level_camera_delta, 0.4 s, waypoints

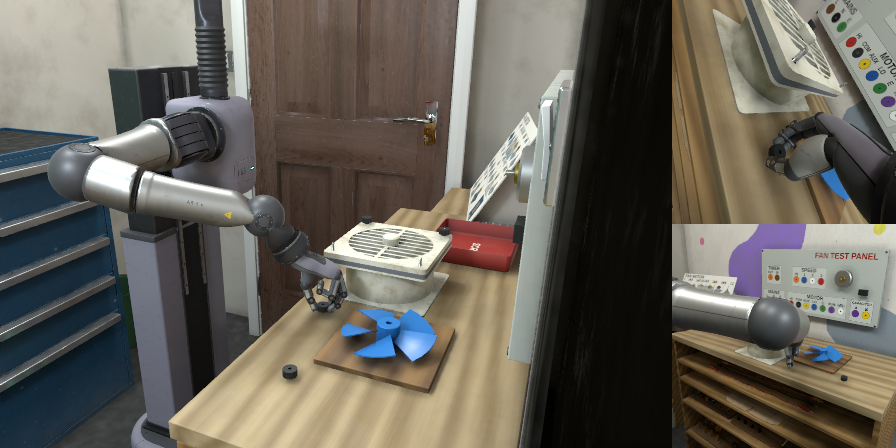R -23 444 838, 0 100 0, 99 0 12, 15, tips 12 26 104, 20 53 105, 5 54 105, -9 36 47. Base. Camera 463, 0 33 94, 100 0 0

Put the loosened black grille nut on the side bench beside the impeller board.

R500506500500500500485t500508498i499497499m500494498r500500500
